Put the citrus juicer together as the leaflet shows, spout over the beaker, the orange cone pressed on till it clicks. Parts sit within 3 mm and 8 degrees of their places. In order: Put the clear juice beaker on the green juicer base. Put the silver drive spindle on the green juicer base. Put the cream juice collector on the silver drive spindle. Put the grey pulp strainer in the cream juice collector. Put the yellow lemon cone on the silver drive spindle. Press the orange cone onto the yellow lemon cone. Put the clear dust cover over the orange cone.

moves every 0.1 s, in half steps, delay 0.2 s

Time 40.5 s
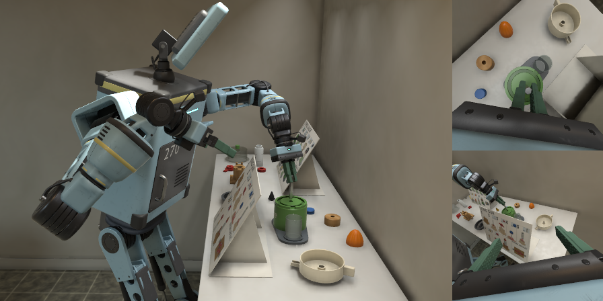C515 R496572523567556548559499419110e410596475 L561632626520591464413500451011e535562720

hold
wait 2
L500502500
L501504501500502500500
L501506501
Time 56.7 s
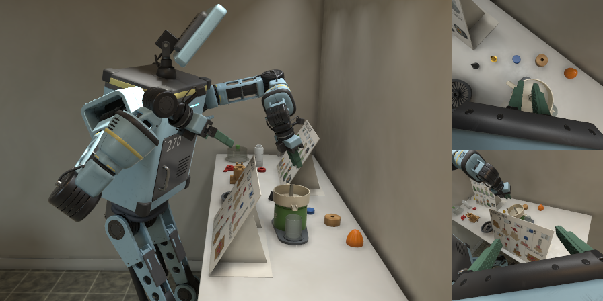C515 R495572553567556548559499419110e409596505 L567619644539590518540502408018e548550708

B482537500
B482537500
B482538501
B482538501
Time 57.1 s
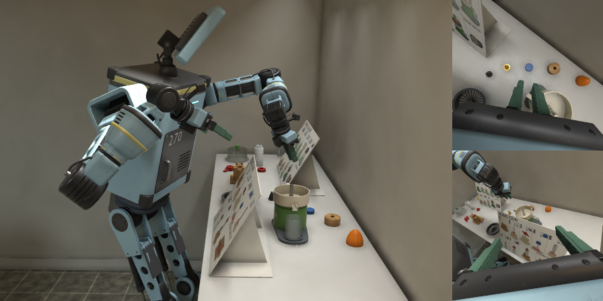C515 R494572571567556549559499419110e408596523 L566619662539590518540501408018e547550727

B482537501
B483535501
B484533501
B485532500
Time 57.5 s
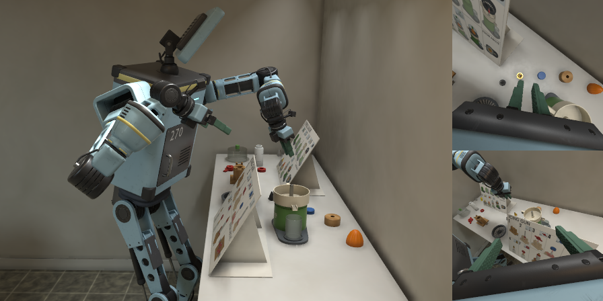C515 R494571590567556549559499419110e407596541 L565619681539590518540501408018e546550745

B486529500
B488526500
B489524501
B490521501
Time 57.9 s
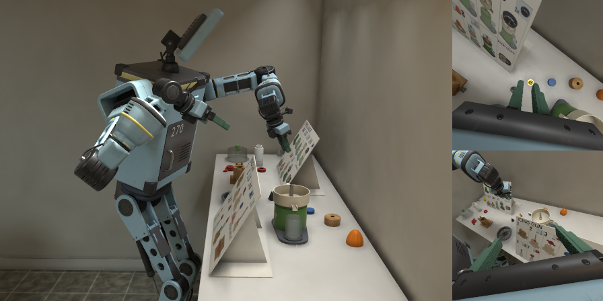C515 R493571604567556549559499420110e406596555 L564619696539590518540501408018e545550760

B492517500
B494513500
B495509500
B497506500
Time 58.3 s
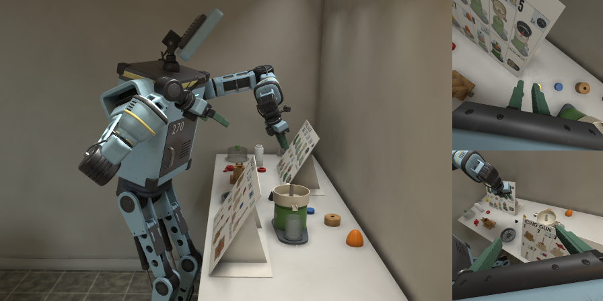C515 R493571613567556549559499420110e406596564 L564619704539590518540501408018e544550769

hold
hold
hold
hold
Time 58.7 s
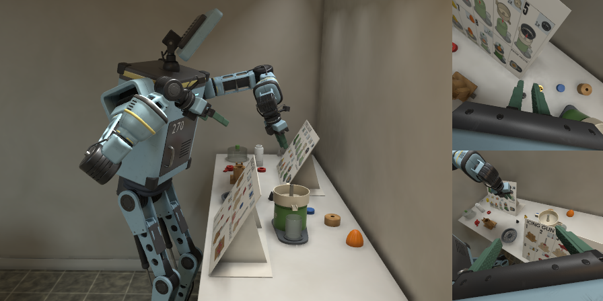C515 R492571614567556549559499420110e406596565 L564619706539590518540501408018e544550770

hold
hold
hold
hold
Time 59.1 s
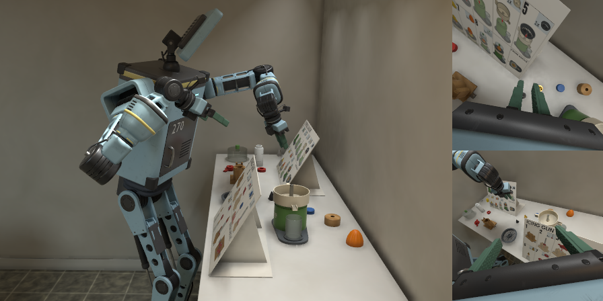C515 R492571614567556549559499420110e406596565 L564619706539590519540501408018e544550770

L490508498500506500527
L476518494500512500500
L458534489500522500500
L444546483500530500500
L437550481499534499500
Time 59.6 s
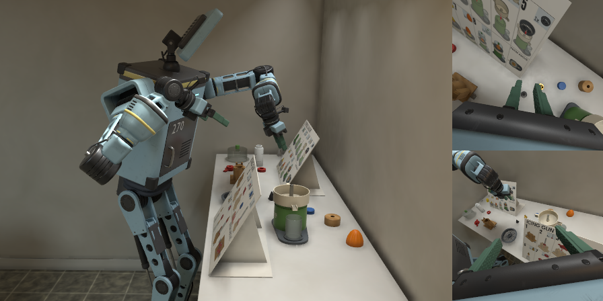C515 R492572614567556549559499420110e406596565 L560622705540590516534501406039e545552770

L435550481497536500500
L434552483499536501500
L434552483500534500500e504524472
L436552482500534500500e505524466
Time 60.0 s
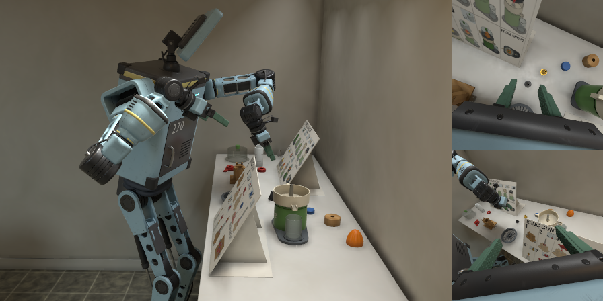C515 R492572614567556549559499420110e406596565 L546633701543590504508500400045e546558767

L435552481500536500500e505532466
L435554481500536500500e503538465
L437554481497534500500e501538465
L437558484499534501500
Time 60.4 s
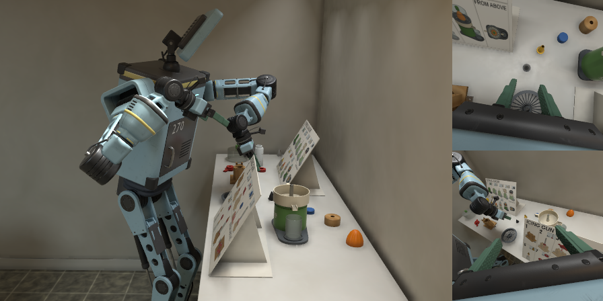C515 R492572614567556549559499420110e406596565 L531645697543590492481501402045e547564759

L440558484500534500500
L448556484500532500500
L458554489499528501500e494538476
L473542494499520501500e495526486
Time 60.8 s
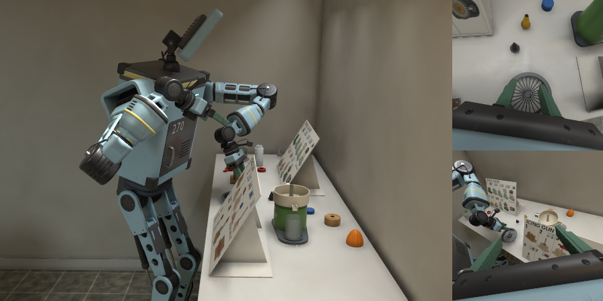C515 R492572614567556549559499420110e406596565 L518657693539590481457500410045e546575751

L489526497500512500500e498516494
L496514498500506500500e499508499
L497508500
hold
